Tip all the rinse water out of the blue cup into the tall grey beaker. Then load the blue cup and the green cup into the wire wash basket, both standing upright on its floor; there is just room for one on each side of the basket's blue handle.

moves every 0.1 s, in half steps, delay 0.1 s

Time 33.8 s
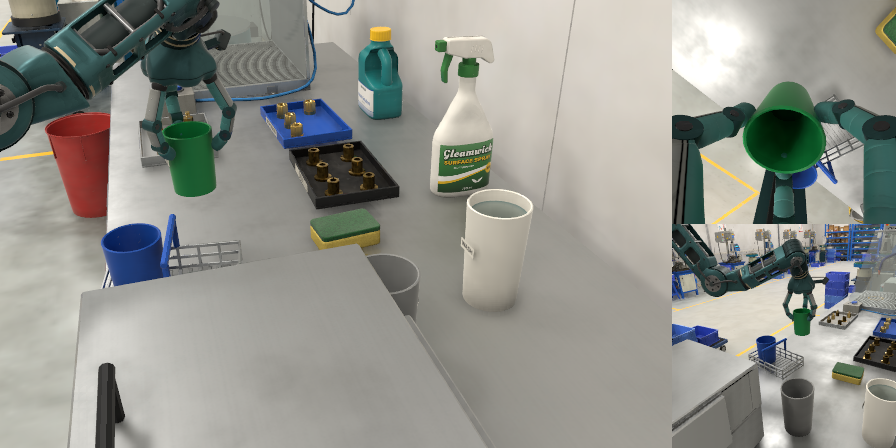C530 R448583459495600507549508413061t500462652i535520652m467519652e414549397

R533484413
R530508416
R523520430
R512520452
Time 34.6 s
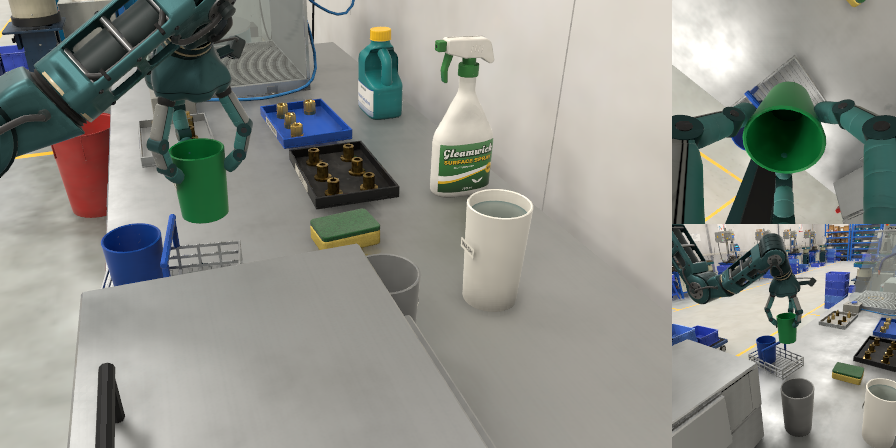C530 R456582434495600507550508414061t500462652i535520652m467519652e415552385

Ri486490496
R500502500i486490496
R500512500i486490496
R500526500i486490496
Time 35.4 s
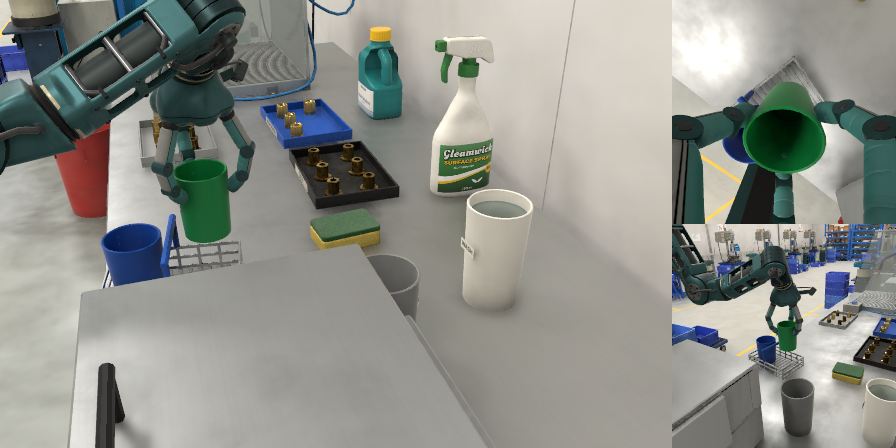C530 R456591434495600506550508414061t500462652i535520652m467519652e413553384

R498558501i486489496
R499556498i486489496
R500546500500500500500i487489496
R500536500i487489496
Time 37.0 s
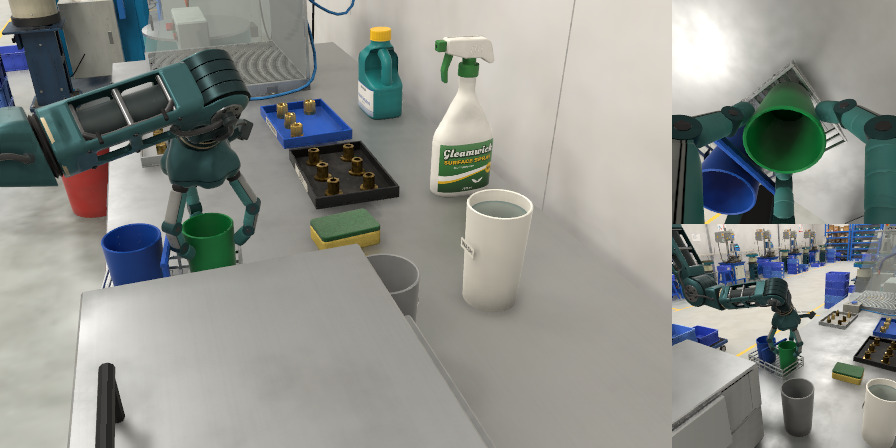C530 R456609434495600506550508414064t500460652i536521652m466520652e410554383

Rt500494500i505503500m494503500
Rt500489500i509505500m490506500
Rt500486500i511507500m488507500
Ri508505500
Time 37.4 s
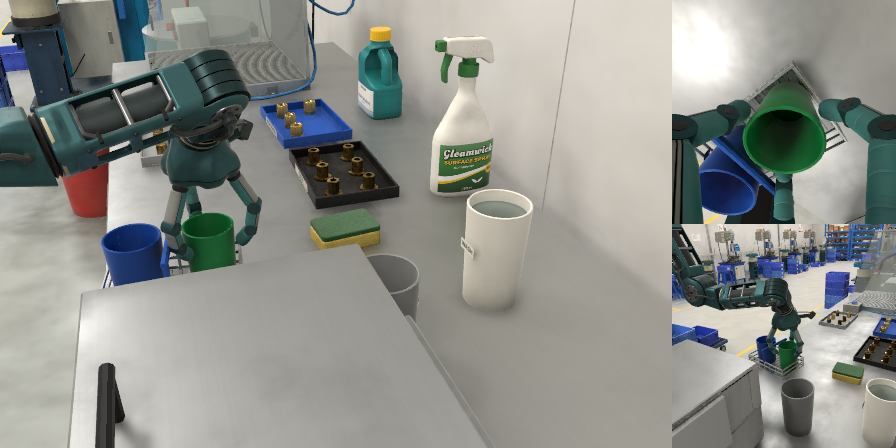C530 R456609434495600506550507414080t500452652i542524652m459524652e410554383

Rm493504500
Rm495503500
hold
Rm497502500
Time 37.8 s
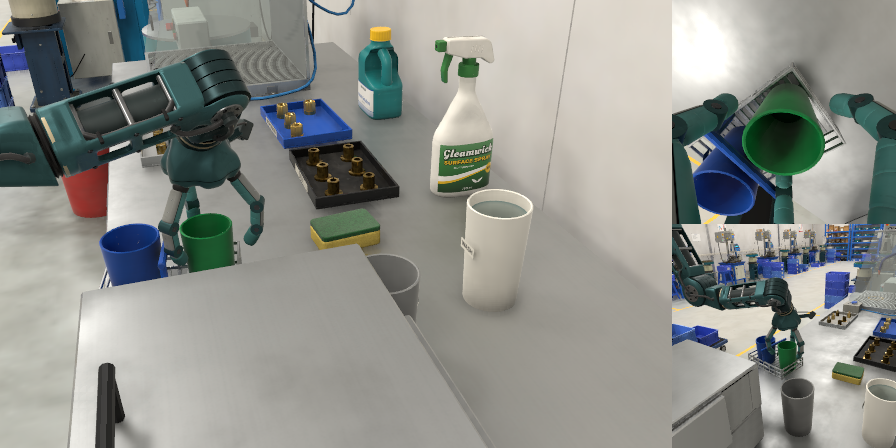C530 R456609434495600506550507414095t500444652i548528652m452528652e410554383

R500498500
R500488500
R500474500m499500500
R500450500m501499500
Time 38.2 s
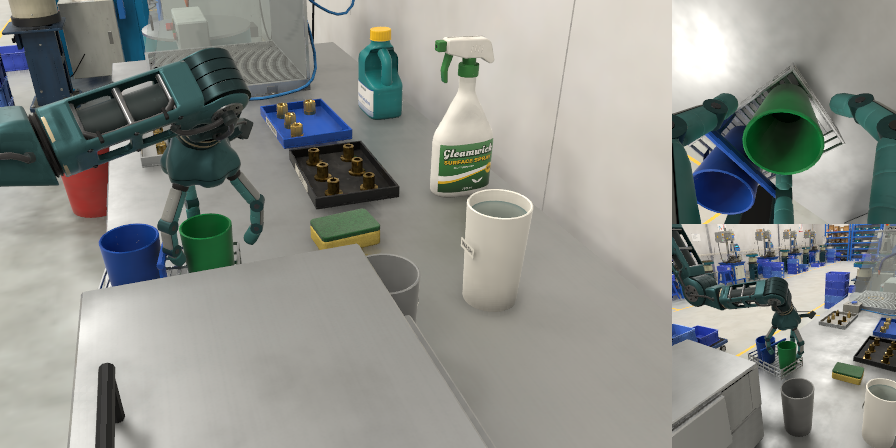C530 R456608434495600506550507414097t500444652i548528652m449529652e410554383

R500430500m502499500
R500418500
R500416500
R500422500
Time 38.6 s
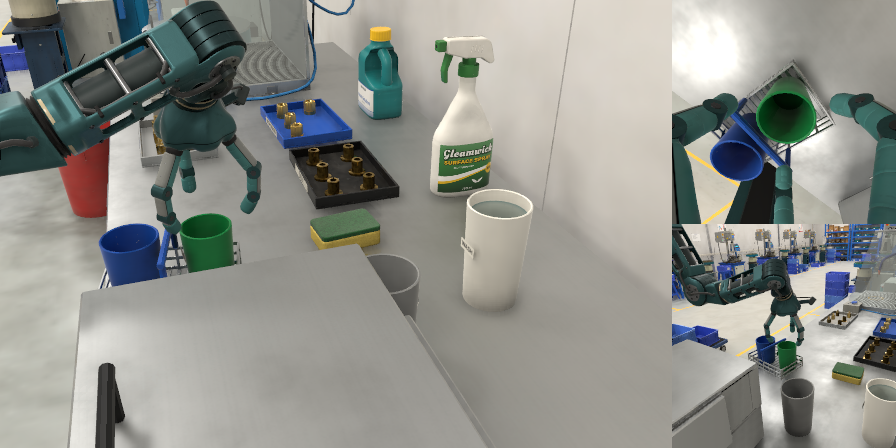C530 R456595434496600506550508414096t500444652i548528652m451529652e412554384

R500434500
R502454504500502500500
R502472506502502499500
R502488504
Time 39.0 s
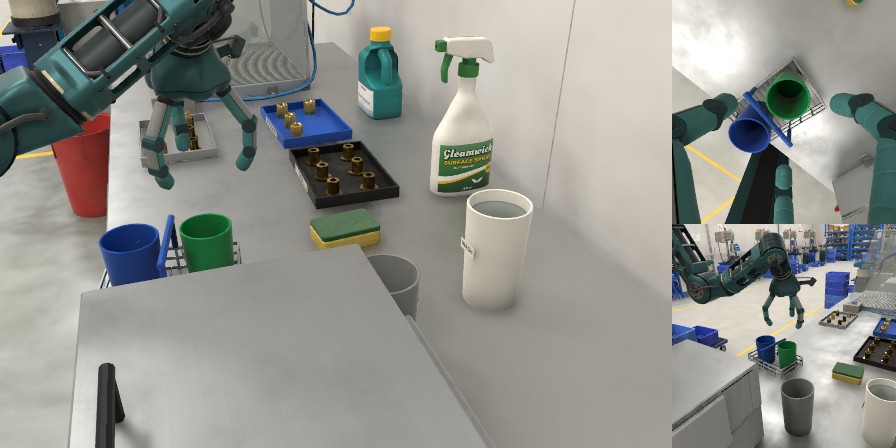C530 R457580434496600506549507413096t500444652i548528652m451528652e415552386

hold
hold
hold
hold
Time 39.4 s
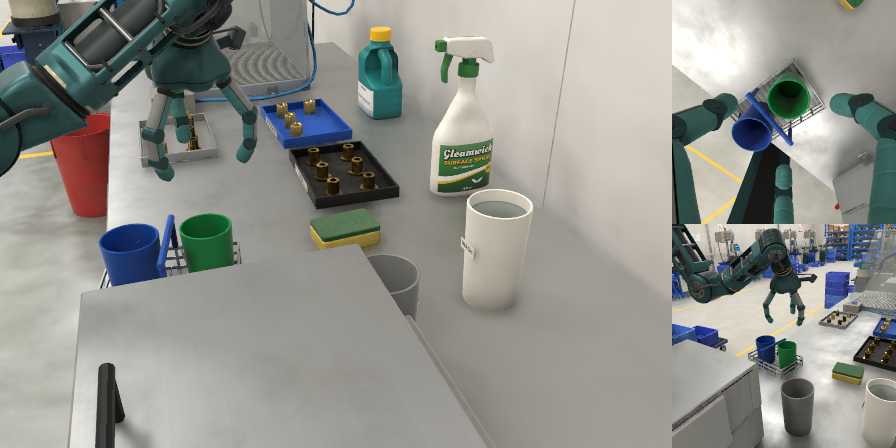C530 R457579435496600507549508413096t500444652i548528652m451528652e416551386

hold
hold
hold
hold
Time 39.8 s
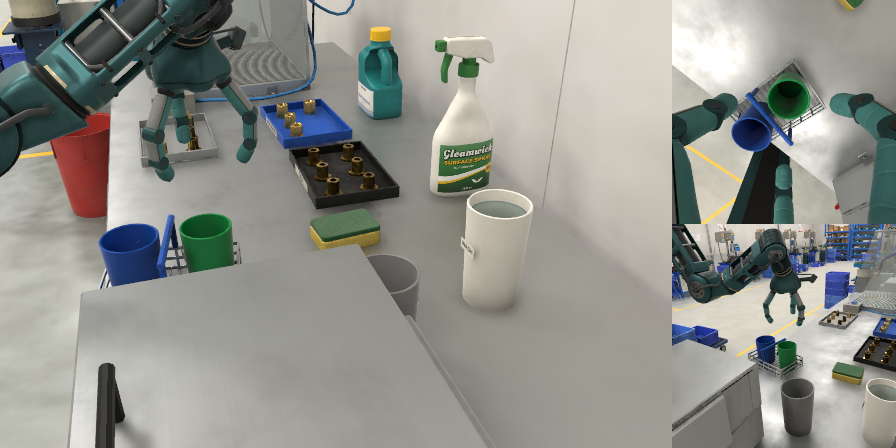C530 R457579435496600507549508413096t500444652i548528652m451528652e416551386

hold
hold
hold
hold
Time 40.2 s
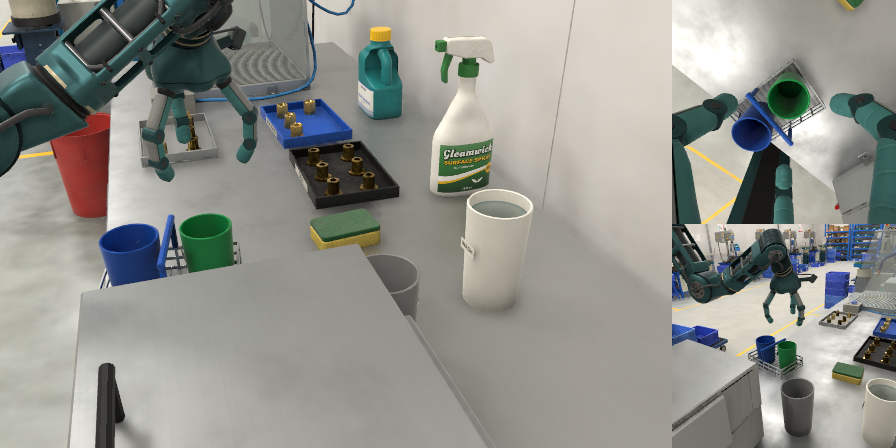C530 R457579435496600507549508413096t500444652i548528652m451528652e416551386

hold
hold
hold
hold
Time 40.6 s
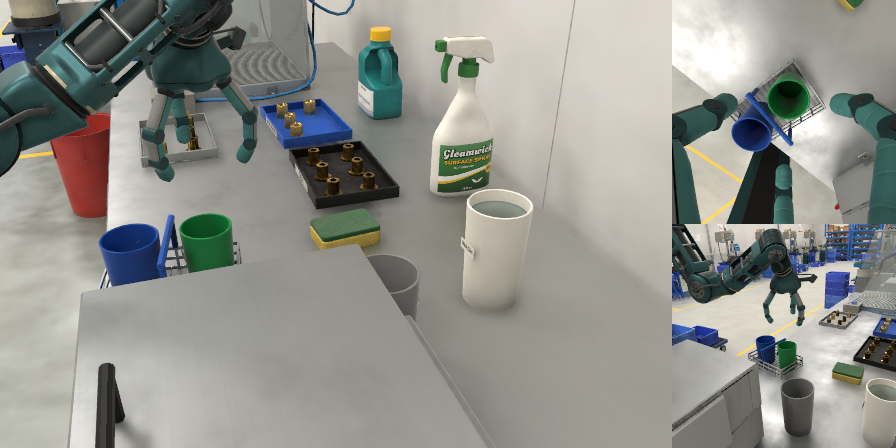C530 R457579435496600507549508413096t500444652i548528652m451528652e416551386

done
